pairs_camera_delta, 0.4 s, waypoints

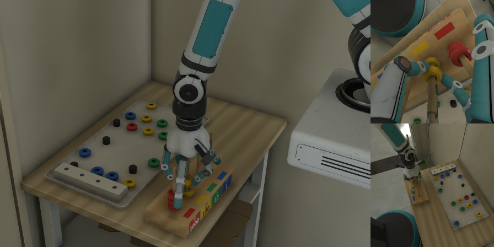R 4 129 1340, -3 85 53, -87 -29 41, 28, tips 0 -21 146, 96 -32 142, 13 18 146, -12 18 146, -97 -32 142. Base. Camera 915, 3 -85 -53

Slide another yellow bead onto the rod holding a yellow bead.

position x=+0 y=+15 z=+10 rotation rx=+0.0 ry=-0.2 rz=+0.2 grip=-15 thumb thumb_x=+0 thumb_y=+10 thumb_z=-5 index index_x=+0 index_y=+0 index_z=+0 middle middle_x=-6 middle_y=-10 middle_z=-5 ring ring_x=+6 ring_y=-8 ring_z=-4 little little_x=-3 little_y=-1 little_z=-2 | base forward=+0 left=+0 turn_left=+0.0
